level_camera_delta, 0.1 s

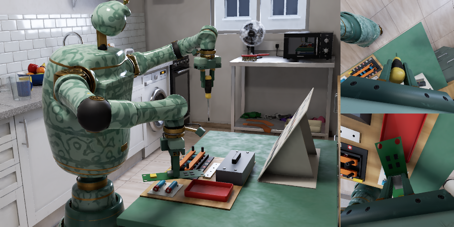R 2 487 1201, 0 100 1, 15 1 -99, 23. L 153 294 1712, -2 100 5, 92 -1 39, 29. Base. Camera 568, -1 24 97, 100 3 0

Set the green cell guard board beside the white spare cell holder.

R486504449499526500477 L500500500500500500490 B500500500
